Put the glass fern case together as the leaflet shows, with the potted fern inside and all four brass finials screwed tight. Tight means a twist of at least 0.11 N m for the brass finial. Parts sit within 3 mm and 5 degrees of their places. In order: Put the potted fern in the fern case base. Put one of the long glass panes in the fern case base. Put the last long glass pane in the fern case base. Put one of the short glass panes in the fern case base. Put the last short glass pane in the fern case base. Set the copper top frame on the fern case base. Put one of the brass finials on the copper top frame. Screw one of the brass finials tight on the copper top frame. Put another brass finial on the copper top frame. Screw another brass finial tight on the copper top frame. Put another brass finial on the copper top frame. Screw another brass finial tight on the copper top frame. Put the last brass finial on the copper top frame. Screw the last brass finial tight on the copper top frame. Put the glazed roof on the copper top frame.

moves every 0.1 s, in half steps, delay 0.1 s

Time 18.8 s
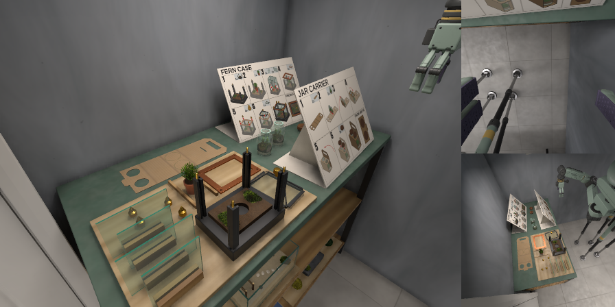C532 R626542397500600500577500563120e673523332

hold
B501502500
B502509500
B504517500
B506526500
B508532500
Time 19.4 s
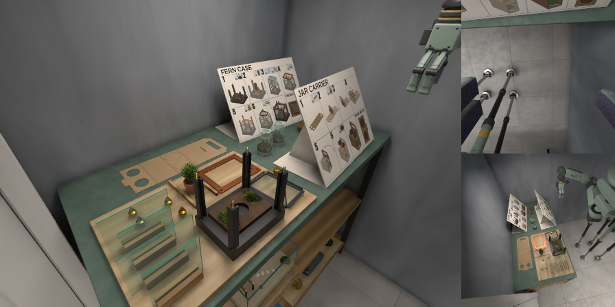C532 R622542395500600500577500563120e670523330

B509536500
B510539500
B510539500
B509537500
B508531500
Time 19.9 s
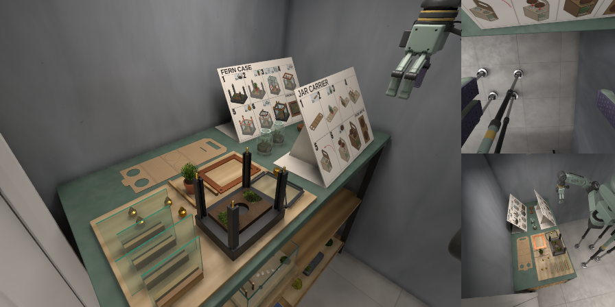C532 R602542385500600500577500564120e649523320

B506525500
B504517500
B502509500
hold
hold
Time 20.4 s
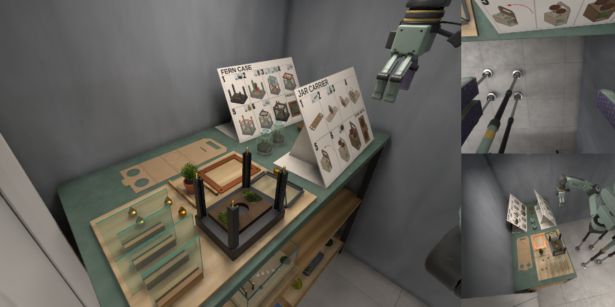C532 R595542382500600500577500563120e642523317

hold
hold
hold
hold
R485502497500500500460e497484493
R466506494500500500460e492470489
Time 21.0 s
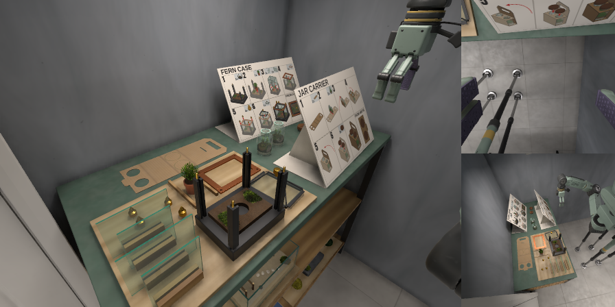C532 R595542382500600500577500563120e642523317

R437512488500498500460e487476505
R413518484500498500464e483498530
R401522483e477498539
R395522482e471490540
R394520480e465498552
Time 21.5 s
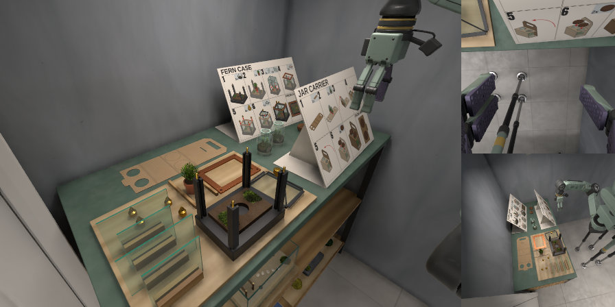C532 R575547378501600500577500564083e636518323

R394520480500498502500e462502554
R394522480e456500555
R392522480e448500559
R392522480500498502500e443502562
R393522482e437504563
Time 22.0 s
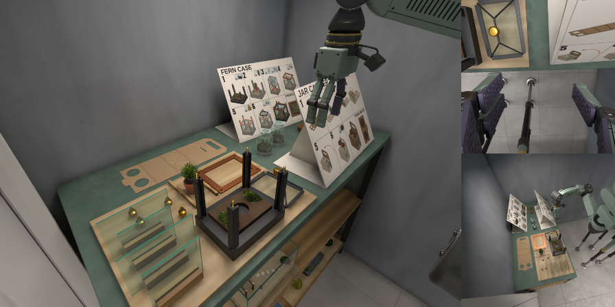C532 R547552373501600500576499565078e624517338

R394522480498498500500e432498558
R396520479498498500500e428490549
R395520482500498502500e423486542
R395520482e420488538
R392522480500498502500e411508548
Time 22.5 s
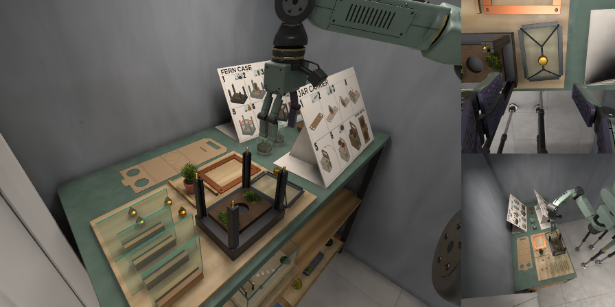C532 R520558368501600500575500566078e603515351

R392522480e406524551
R395522482500498502500
R397522483
R393520482500498502500
R397526481e405502514
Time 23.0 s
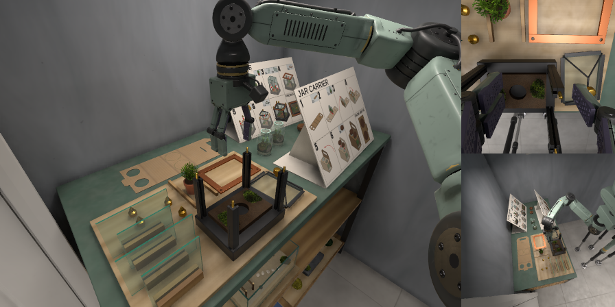C532 R492564362501600499574500567078e577518360

R411542485502498502500e420508509
R428556487e439520510
R458556494e465526511
R485542499e491520508
R500522502e505508503
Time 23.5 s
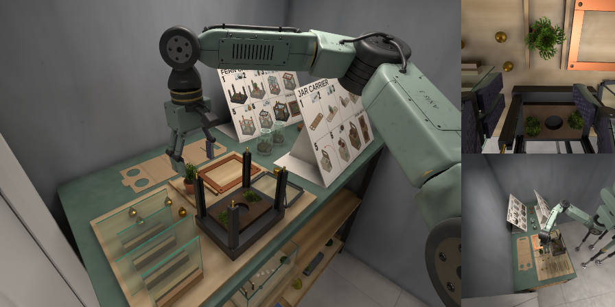C532 R474574359501600500573499568078e563522362

R502508502
hold
hold
R494504511
R488510523
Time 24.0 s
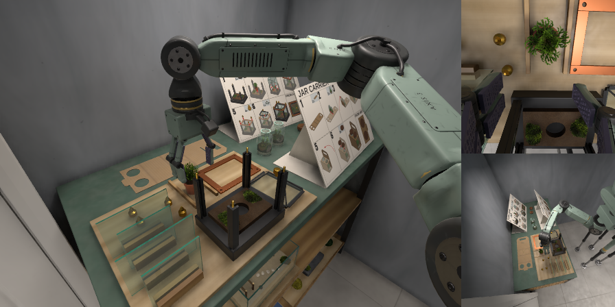C532 R473577360500600500573500568078e563523363

R477518541
R471526552
R476540543500502500500
R485554527e487526507
R494560511e497524507
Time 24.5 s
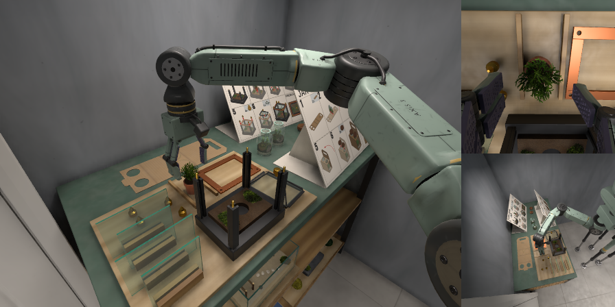C532 R468584369500600500574500567078e558528364

R498560502e502526508
R500550500e503520506
R500536500
R500516500
hold
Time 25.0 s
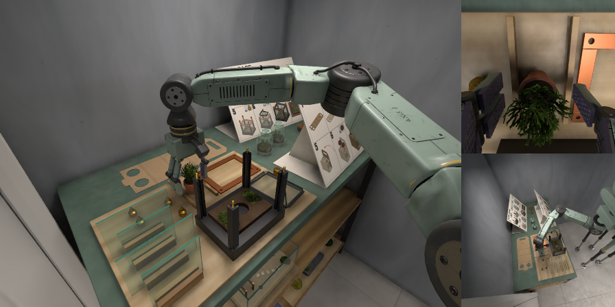C532 R467597370500600500574500567078e558534366

hold
R500500500500500500460
hold
hold
hold
hold
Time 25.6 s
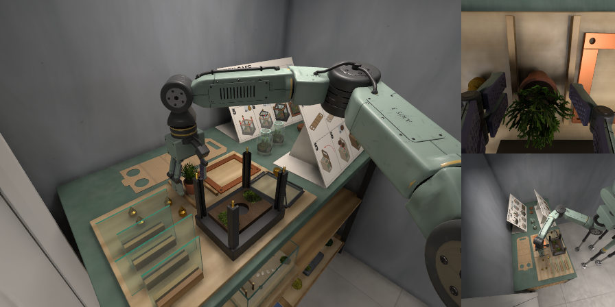C532 R467597370500600500574500567068e558534366

hold
hold
hold
hold
hold
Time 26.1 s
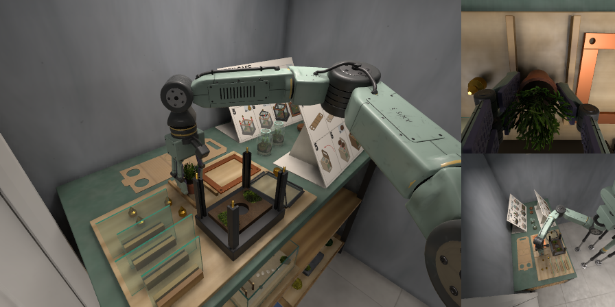C532 R467597370500600500574500567048e558534366

hold
hold
R500484500
R502464500
R507436495
R516416487e514458489
